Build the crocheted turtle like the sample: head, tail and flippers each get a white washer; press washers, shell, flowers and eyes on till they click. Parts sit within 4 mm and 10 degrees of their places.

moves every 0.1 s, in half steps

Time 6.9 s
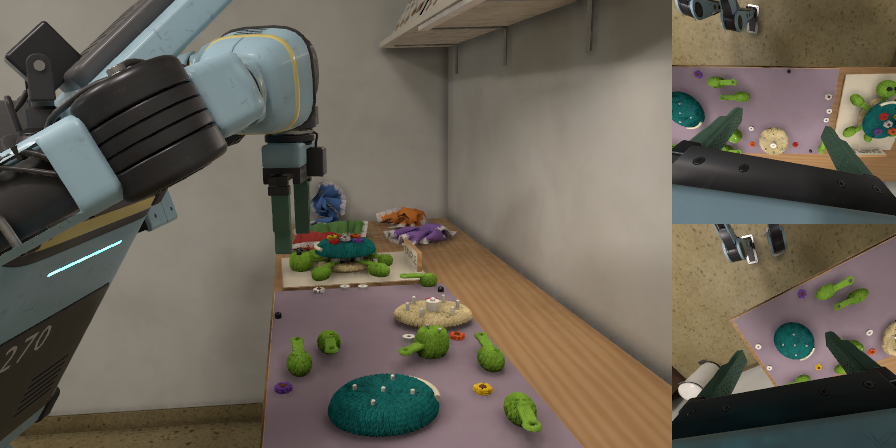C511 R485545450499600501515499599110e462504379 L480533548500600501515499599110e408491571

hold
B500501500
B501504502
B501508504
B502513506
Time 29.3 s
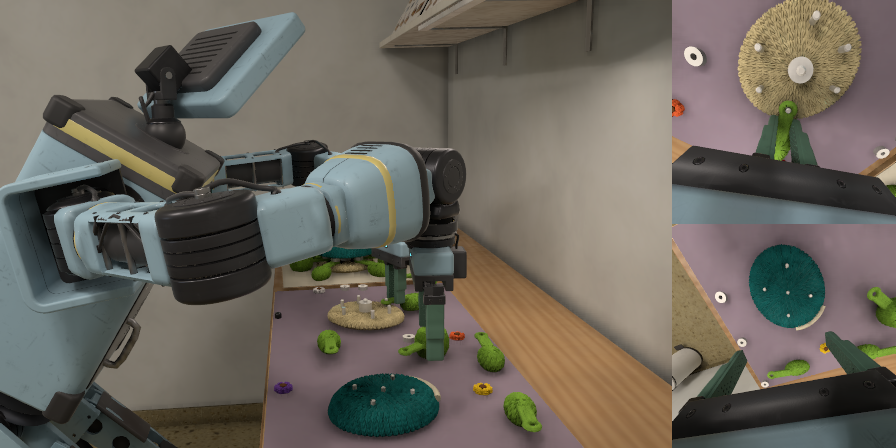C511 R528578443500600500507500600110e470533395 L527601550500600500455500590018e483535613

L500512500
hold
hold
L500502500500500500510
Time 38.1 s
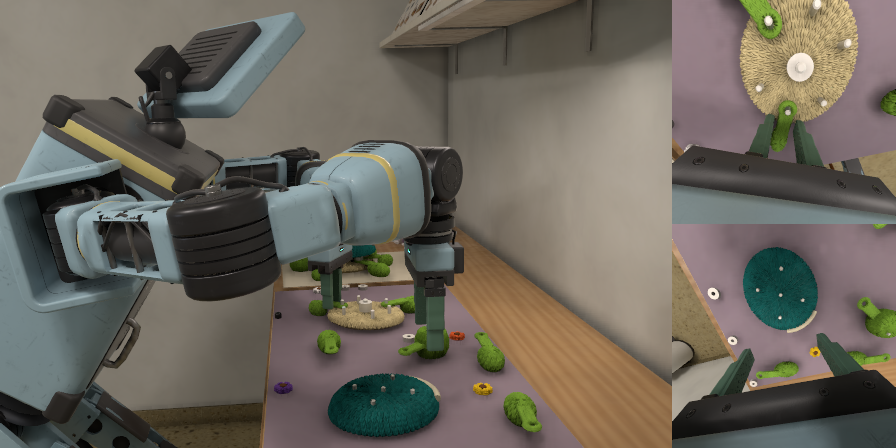C511 R529578450500600500495500600088e473532398 L495601550500600500456500410028e478539625

R500500606500450500500e551490555 L500442500
R501502616501444502471e554490567 L500416500
R501512621501444502500e557494576 L501396502
R502524618500446500482 L500388509501498502500
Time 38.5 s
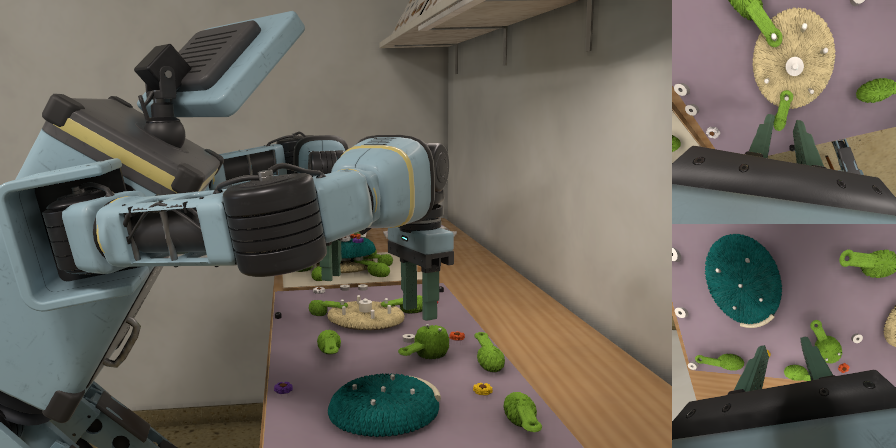C511 R529579474499600500456500590045e485531413 L495584550500600500456500410028e477530625

R502538596500454500500 L506390533501494502500
R500554570502466499500 L512404559500492500500e465458538
R499552538502482499500 L518434588500486500500e451474559
R501536515500492500500 L522462605500482500500e446494566
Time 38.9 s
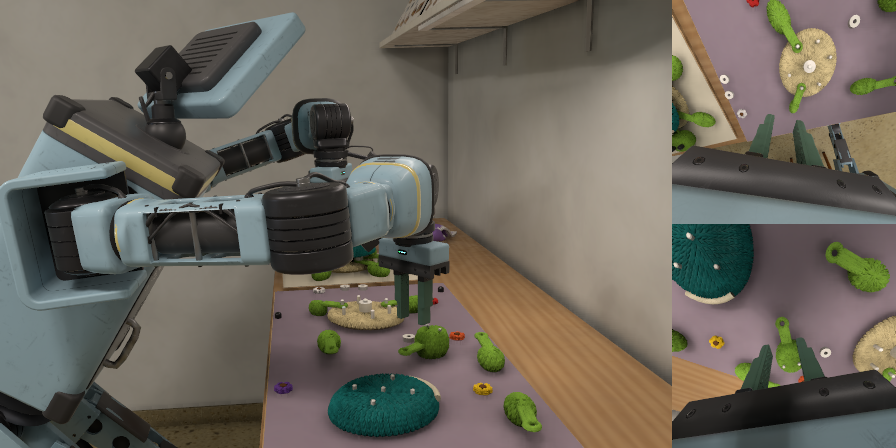C511 R529589490500600500434500575035e491535424 L498564562500600500462500407028e470522633

R501518502500498500500 L523484616500482500500e440510571
R500504500 L524496618500482500500e441514564
L525502620501482502500e443518556
R500500500 L525502620501482502500e446518548
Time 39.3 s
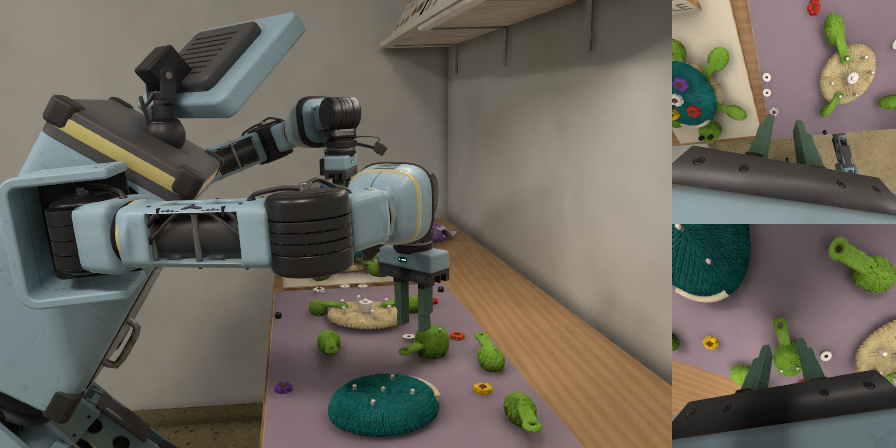C511 R529591491500600500433500575035e491536424 L503562587500600500476500403028e457524647

L525502620500482500500e448518542
L523502616502482499500e451516536
L521506606502482499500e462512526
L519512589502486499500e473514518
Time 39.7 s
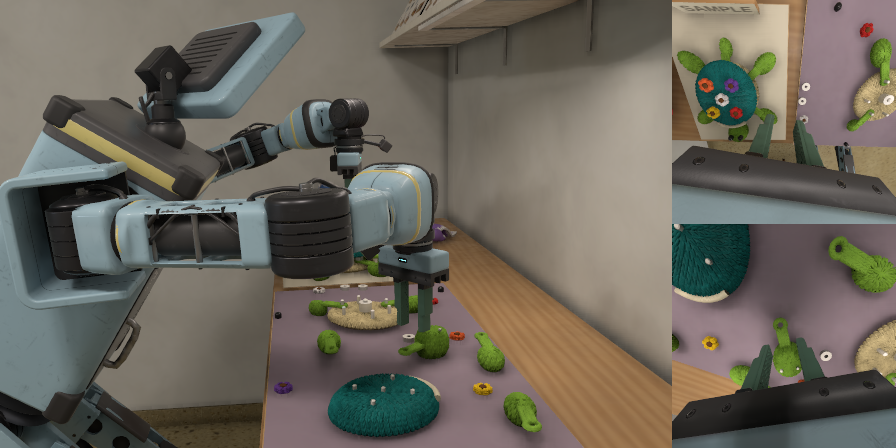C511 R529591491500600500434500575035e491536424 L508563612500600500489500401028e447528655

L515514560500490500500e481508512
L508516534500494500500
L505510513
hold
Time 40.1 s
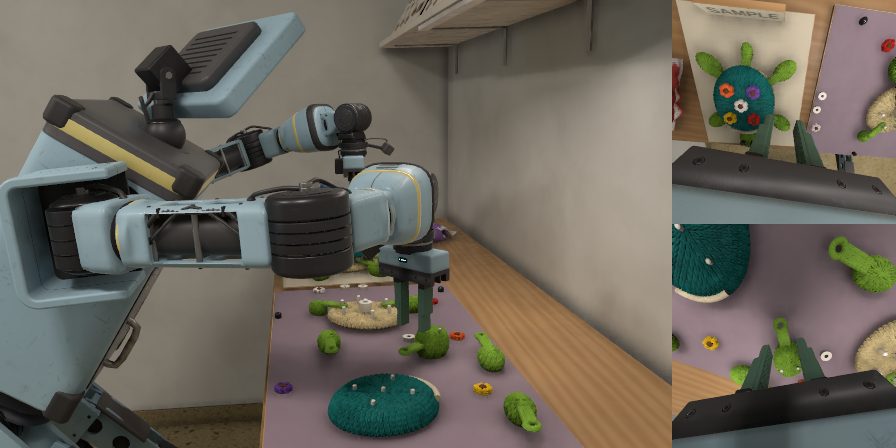C511 R529591491500600500434500575035e491536424 L510565622500600499494499400028e444529656

hold
hold
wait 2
L499500498
hold
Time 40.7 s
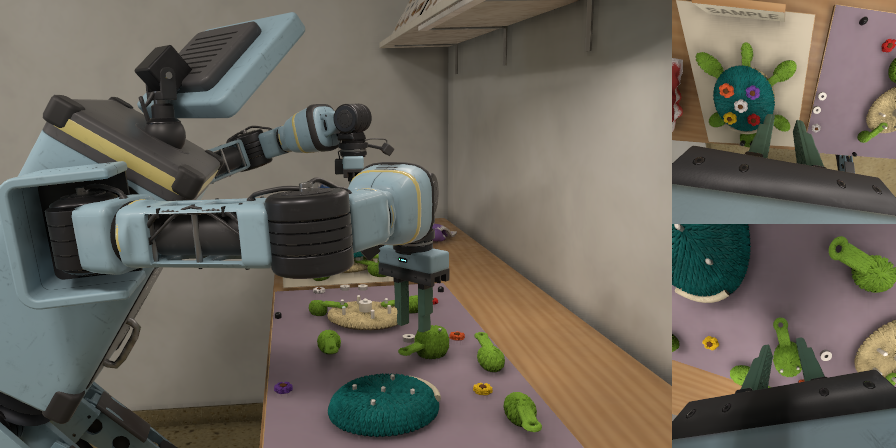C511 R529591491500600500434500575035e491536424 L510566621500600500494500400028e444529656

hold
hold
R500510500500502500500
R502522499
R502536499500502500500
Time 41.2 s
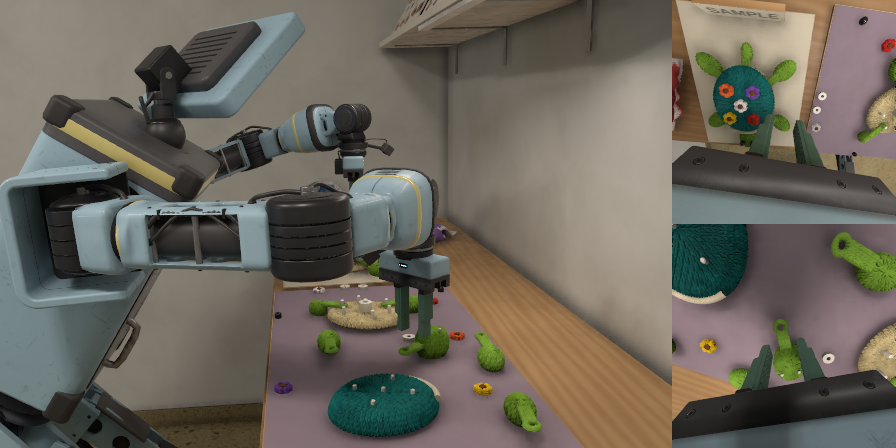C511 R529594491500600500434500575035e492537424 L510566621500600500494500400028e444529656

R501542502
R500534500
R500520500500500500465
R500508500
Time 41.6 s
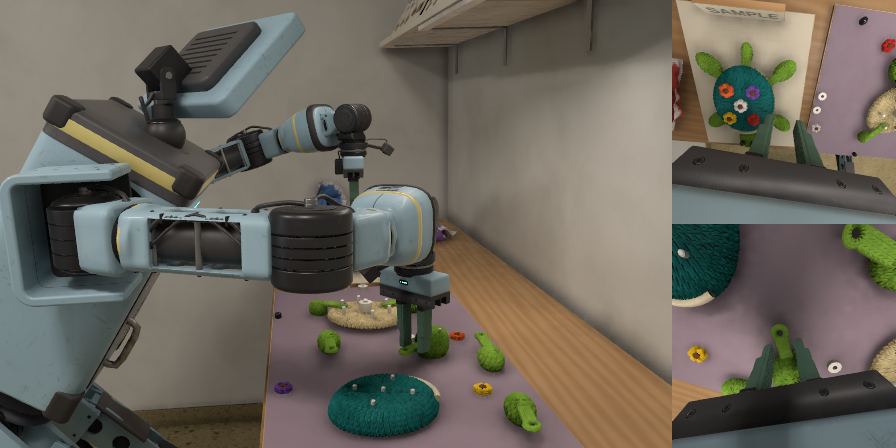C511 R529601491500600500435500576021e492541424 L510566621500600500494500400028e444529656

hold
hold
R500498500
R500488500
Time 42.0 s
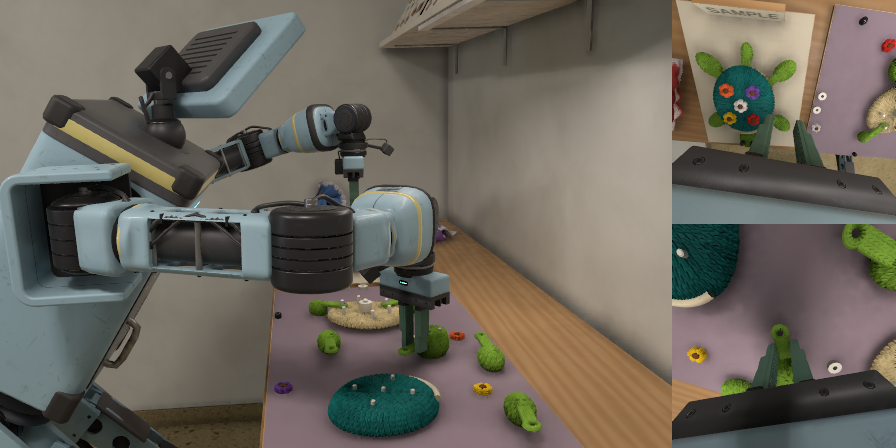C511 R529600491500600500435500576018e492541424 L510566621500600500494500400028e444529656

R501474502500502500500
R500456513500512500500
R499446530500524500500
R500458556500544500500
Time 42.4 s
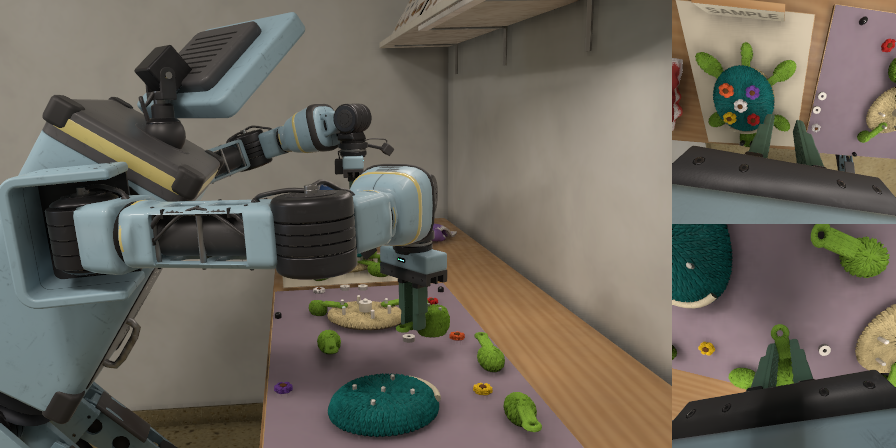C511 R529591495500600500446500584018e493537427 L510565621500600500494500400028e444529656

R502478578499560498500
R500492588499568498500e521486577
R499496590502572499500e517488577
R500500588502572499500
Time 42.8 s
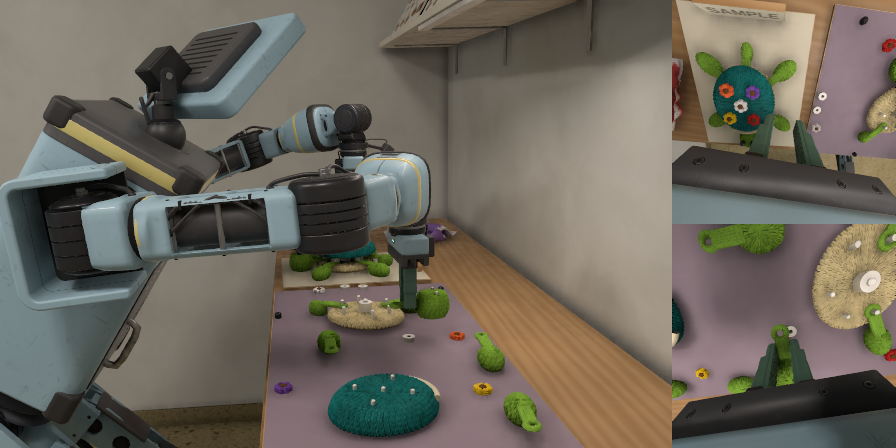C511 R529589514500600500494500600018e497534443 L510566621500600500494500400028e444530656

R499502586502570499500
R500504579502562499500
R501506567501552497500
R500508547499538498500
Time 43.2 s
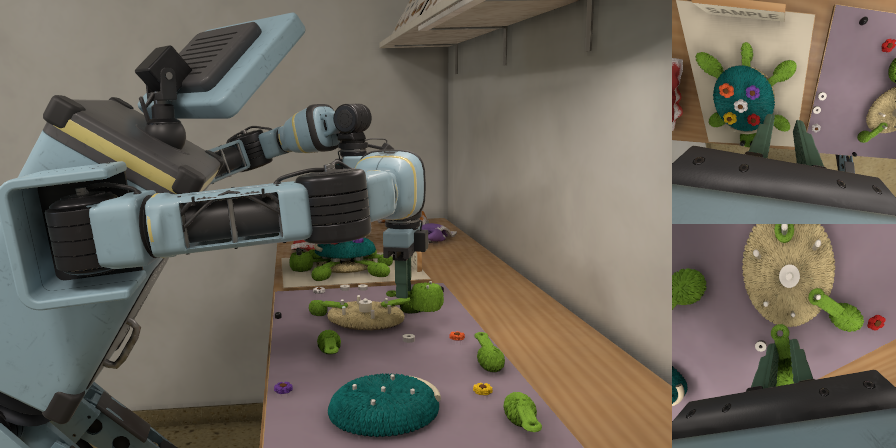C511 R529590530500600500537500593018e498535459 L510566621500600500494500400028e444530656

R498510528500524500500
R501506511
R501502502502502499500
hold
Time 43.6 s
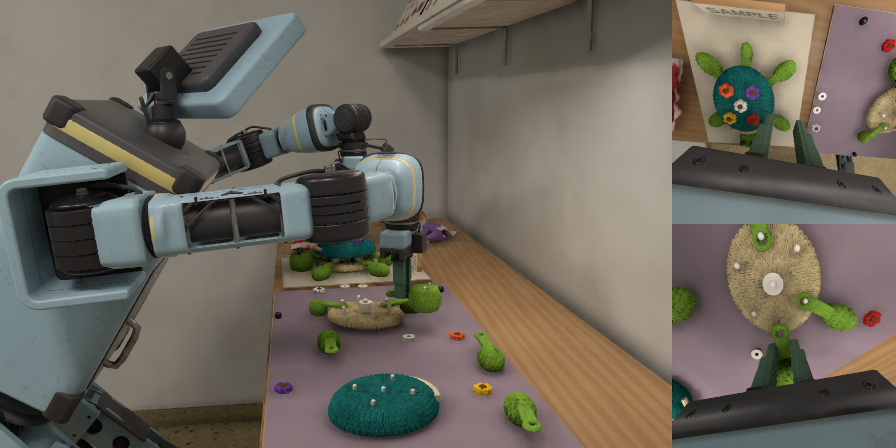C511 R529591532500600500544500590018e498535463 L510566621500600500494500400028e444530656

hold
R498506505
R496514509
R496524509
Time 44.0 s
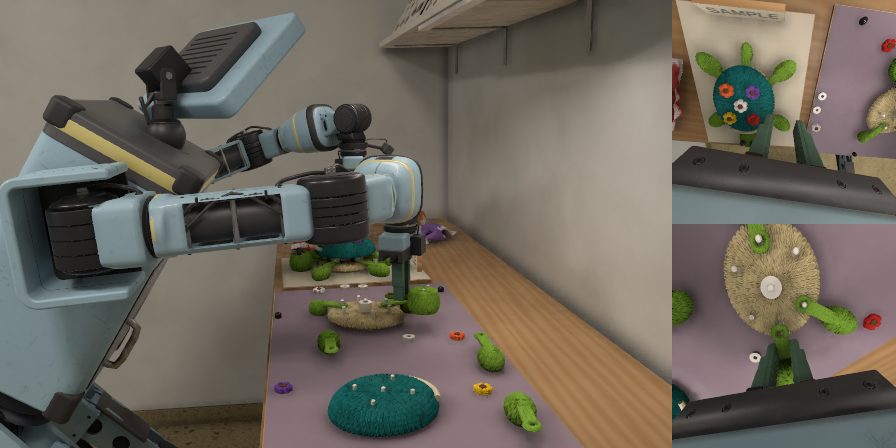C511 R529593534500600500543500590018e498536463 L510566621500600500494500400028e444530656

R496528506
R497524504
R498518501
R500514500
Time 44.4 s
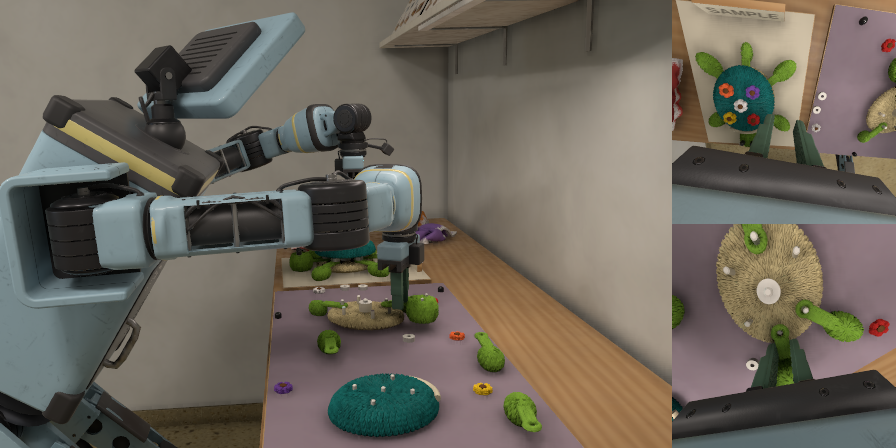C511 R528598534500600500543500590018e498538464 L510565621500600500494500400028e444530656

R500518500
R500514500
R500512500
R500506500
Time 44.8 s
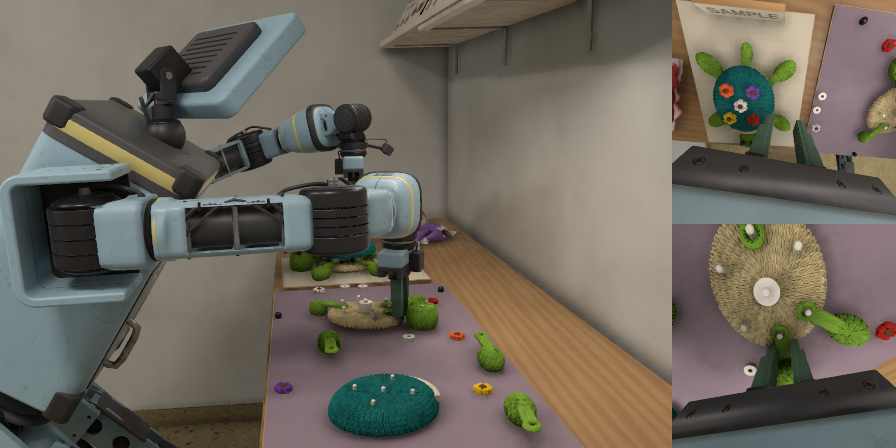C511 R528601534500600500543500590018e498540464 L510566621500600500494500400028e444530656

hold
hold
R500502500500500500510
hold
hold
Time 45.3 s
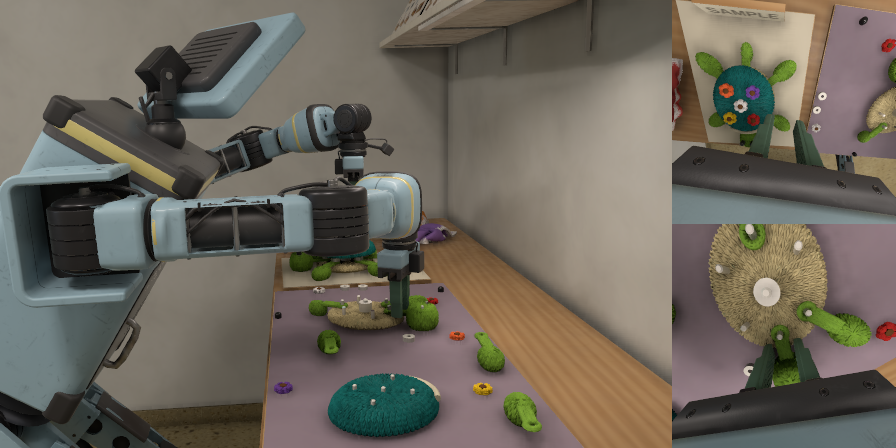C511 R528601534500600500543500590028e498541464 L510566621500600500494500400028e444530656

hold
R500492500
R500482500
R506466495500504500500
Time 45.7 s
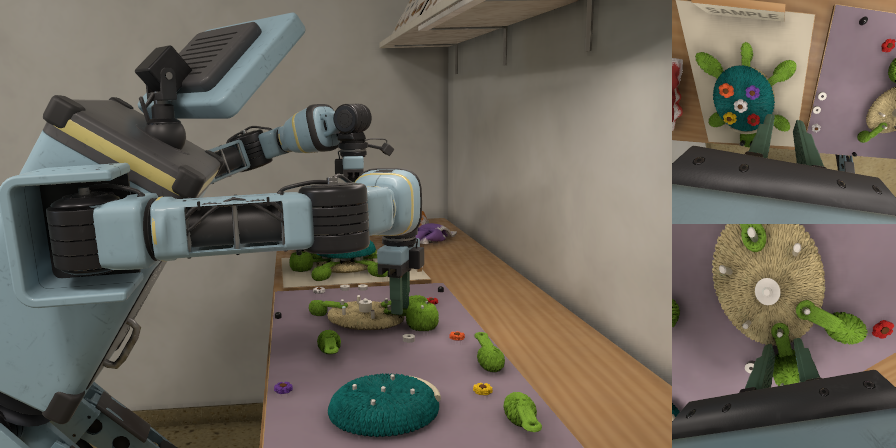C511 R528598534500600500544500590028e498540464 L510566621500600500494500400028e444530656

R514452484500514500500
R530454462500530500503
R551472438500552500500
R566490422500566500500
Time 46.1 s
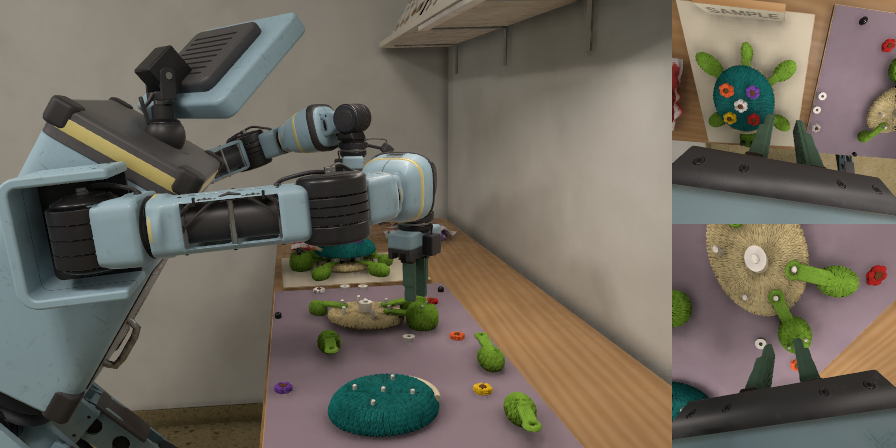C511 R537590524500600500568500573028e498535459 L510566621500600500494500400028e444530656

R567498416500570500500
R567500416500568500505e499494467
R567500416499568498500
R564500423499564498500
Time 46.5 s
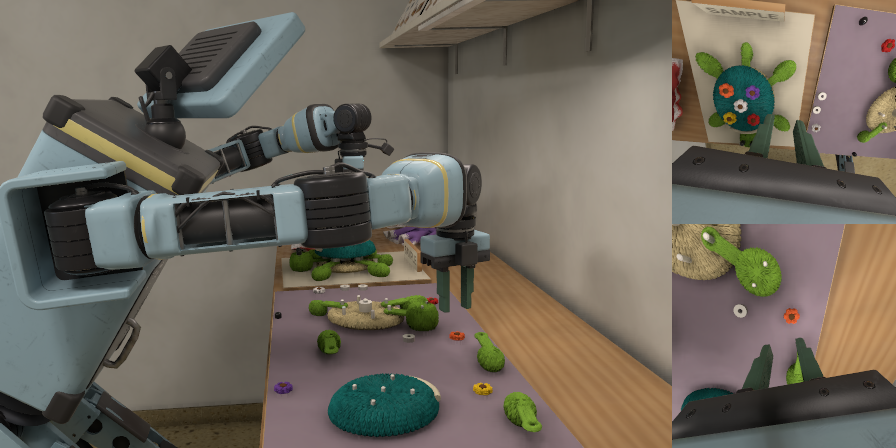C511 R551590506500600500595500530033e498535452 L510565621500600500494500400028e444529656

R556506433500558500500
R542510450500544500500
R525512469499526498500
R512510485499512498500
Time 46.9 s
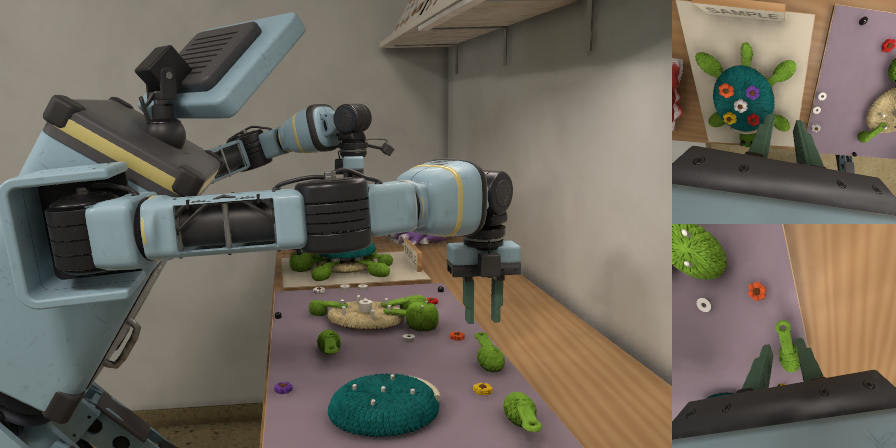C511 R559592496500600500600500502033e498536450 L510566621500600500494500400028e444530656

R504506495
hold
hold
R500500500
R500504500
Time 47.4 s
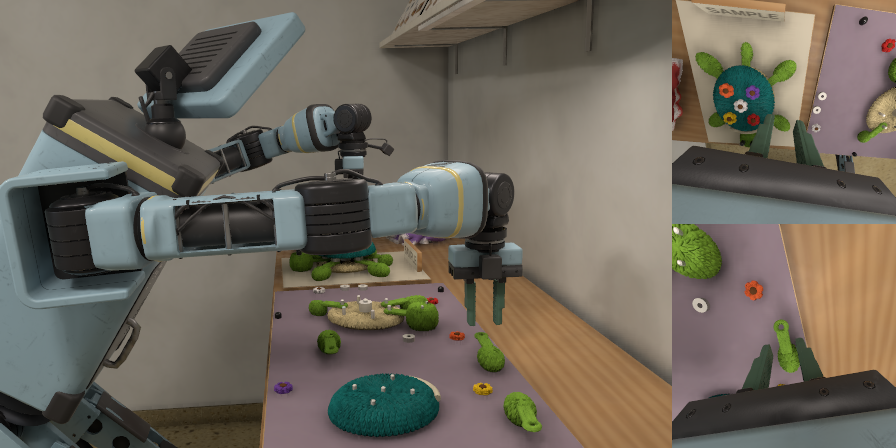C511 R559593496500600500600500502033e498536450 L510566621500600500494500400028e444530656

R499514498500502500500
R501526497
R501534497500502500500
R500532500
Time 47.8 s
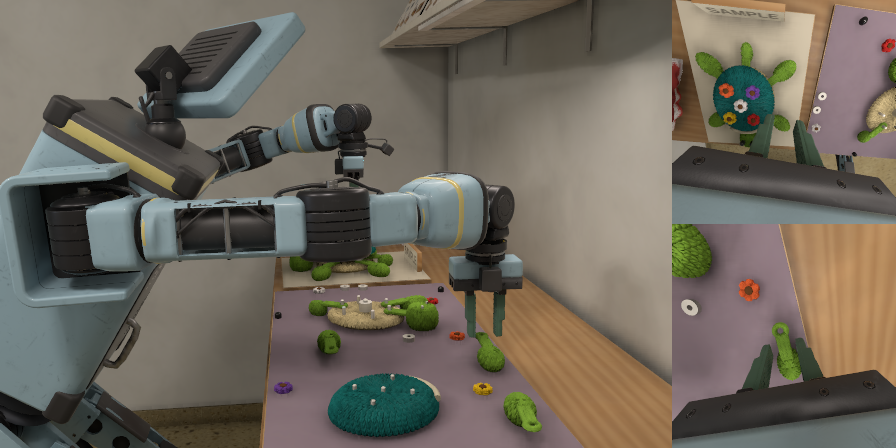C511 R559599496500600500600500500033e498539450 L510566621500600500494500400028e444530656

R500522500
R500512500
hold
hold
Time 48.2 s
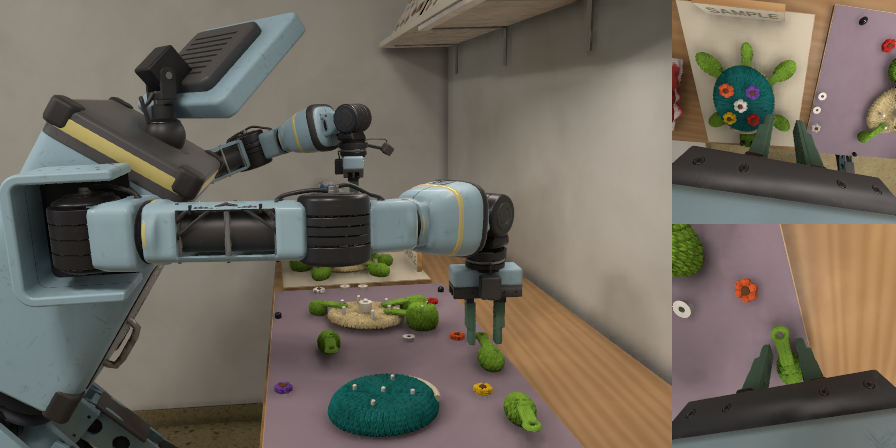C511 R559601496500600500600500500033e498541450 L510566621500600500494500400028e444530656

R500500500500500500467
hold
hold
hold
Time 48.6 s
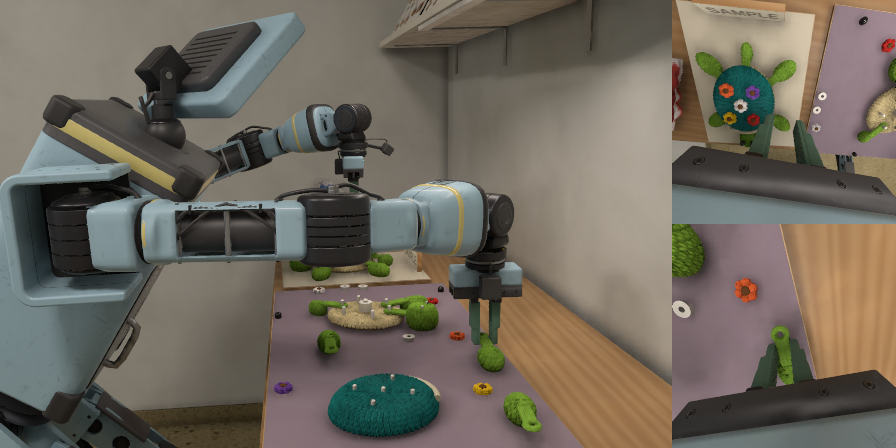C511 R559601496500600500600500500018e498541450 L510566621500600500494500400028e444530656

R500498500
R500488500
R498476501
R489456505
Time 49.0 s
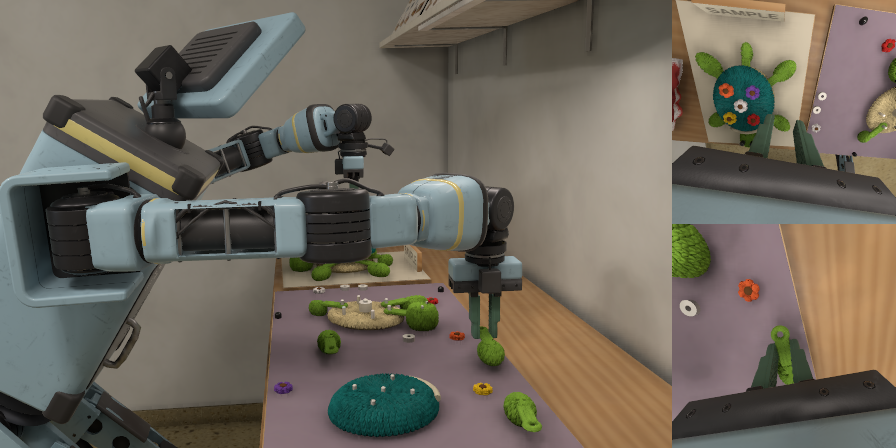C511 R559597496500600500600500500018e498539450 L510566621500600500494500400028e444530656

R476446515500498500500
R449456533500492500500
R422476549501488502500
R407488556501486502500
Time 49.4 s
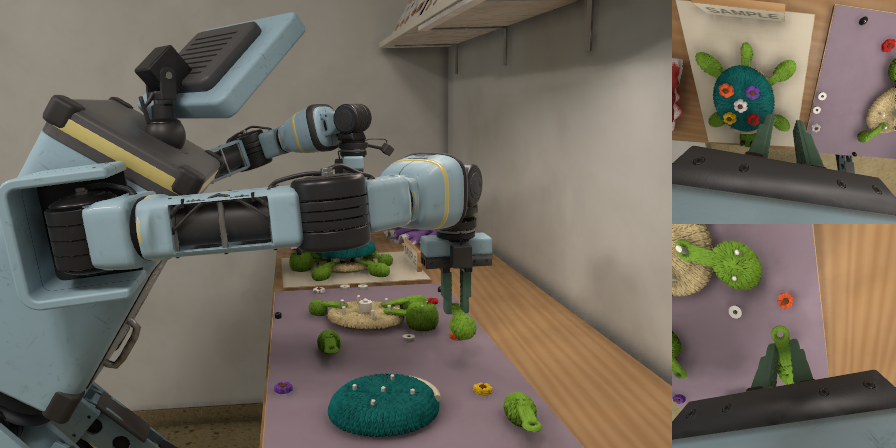C511 R546589504500600500600500506018e497534446 L510566621500600500494500400028e444530656

R404496558500486500500
R403502561500486500500e500486504
R405504560501486502500e501492511
R415504553501488502500e503496519
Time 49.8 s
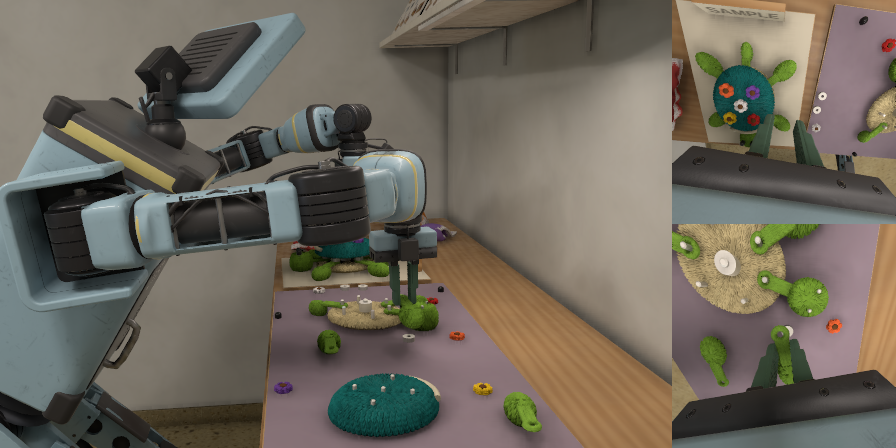C511 R526589517501600500599499517018e497532445 L510566621500600500494500400028e444530656

R430508543501490502500
R455510530501492502500
R473512518
R488508508
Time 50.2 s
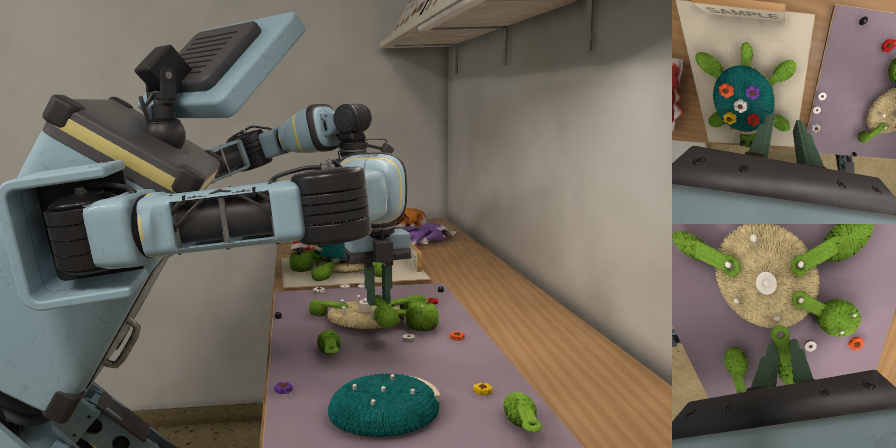C511 R517591522500600500598500521018e498533448 L510566621500600500494500400028e444529656

hold
hold
hold
R499506507
R496512513500498500500
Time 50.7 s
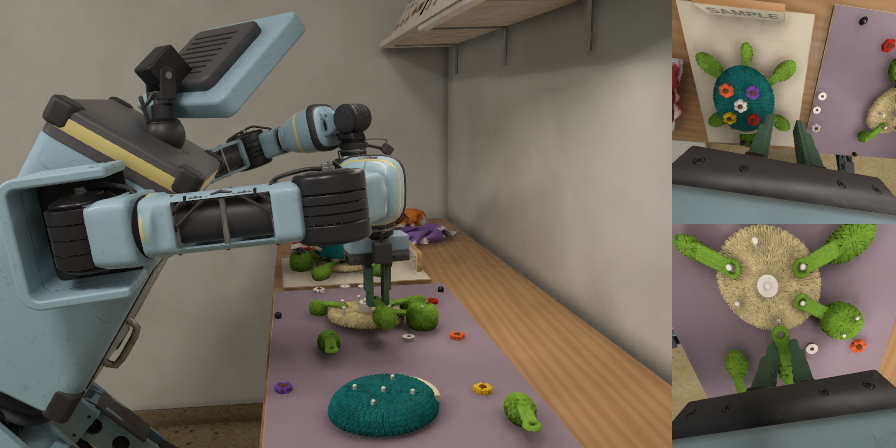C511 R517592523500600500598500521018e498533449 L510566621500600500494500400028e444529656

R496520513
R497526511
R498526505
R499518503
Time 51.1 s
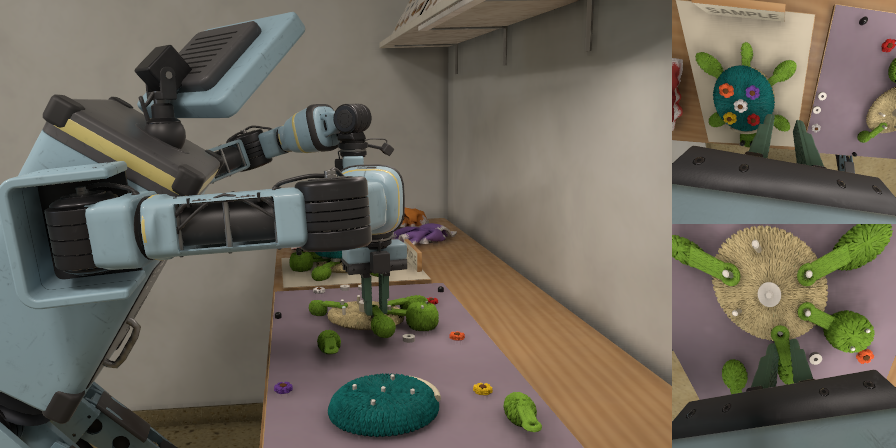C511 R516597525500600500598500522018e498536451 L510566621500600500494500400028e444529656

R500514500
R500514500
R500514500
R500512500
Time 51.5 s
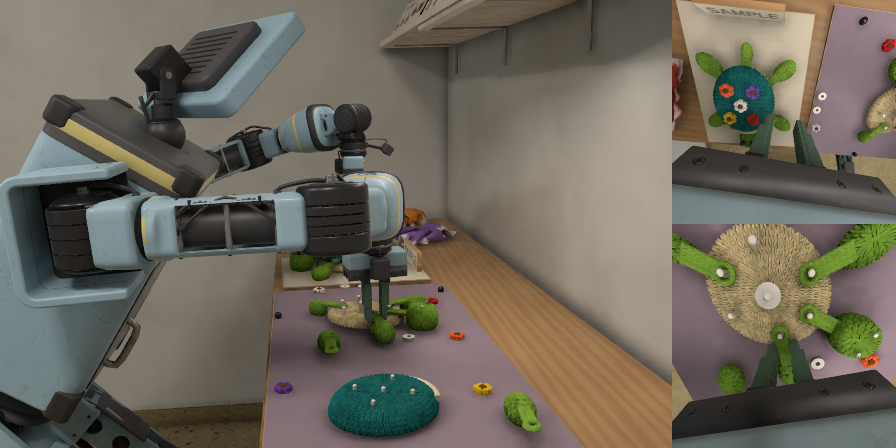C511 R516600525500600500598500522018e498537451 L510566621500600500494500400028e444529656

hold
R500502500
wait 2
R500500500500500500510
hold
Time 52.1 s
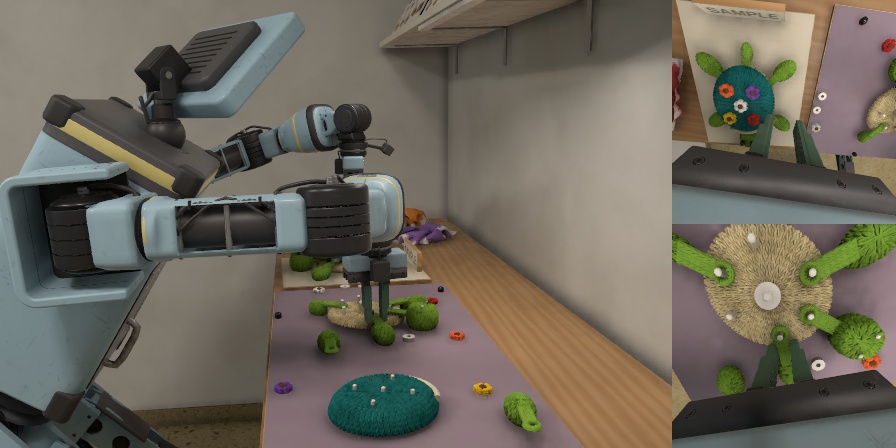C511 R516601525500600500598500522020e498538451 L510566621500600500494500400028e444529656

hold
hold
R500494500
R500482500
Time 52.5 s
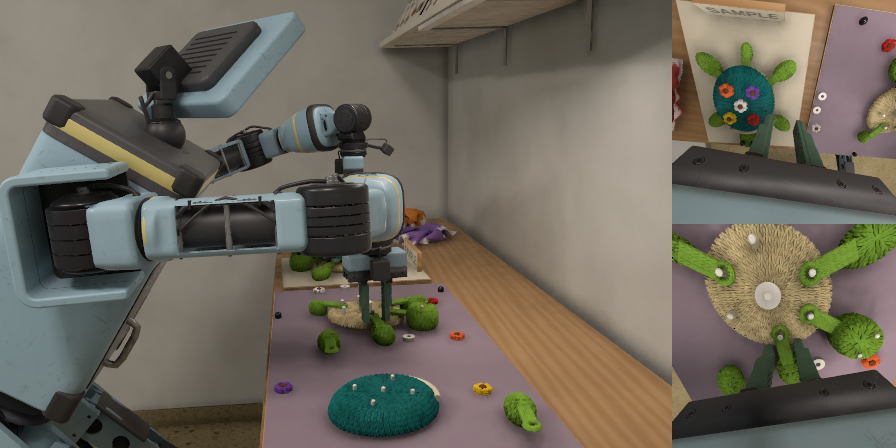C511 R516600525500600500598500522028e498538451 L510566621500600500494500400028e444529656

R504464494500506500500
R509448482500518500500
R516452465500538500500
R524470445500558500500
